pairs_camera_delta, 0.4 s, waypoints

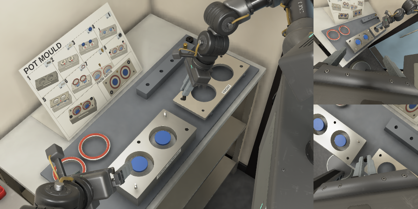R 94 -47 1349, -34 64 69, -19 -77 61, 10. L -117 144 873, 24 -14 96, 94 -21 -26, 110. Base. Camera 2001, -1 -63 -78

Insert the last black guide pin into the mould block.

R: position x=+3 y=+65 z=-37 rotation rx=-0.4 ry=-10.8 rz=-13.3 grip=-10 | L: position x=+0 y=+0 z=+0 | base forward=+0 left=+0 turn_left=+0.0
